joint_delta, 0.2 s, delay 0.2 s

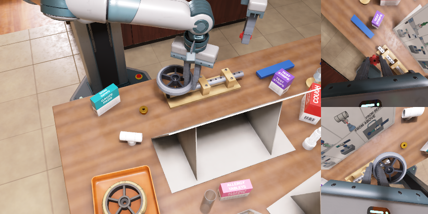R joints 113 -2 -111 71 -61 79 116, 636 104 104, 0 0 -100, -76 -65 0, 17. L joints 131 47 -123 97 -64 87 89, 594 340 183, 0 0 -100, 75 -67 0, 35. Torso joints 605. Camera 1137 -265 806, -53 27 -80, 46 89 0

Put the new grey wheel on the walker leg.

R479500487513484476510483 L500500500500500500500490
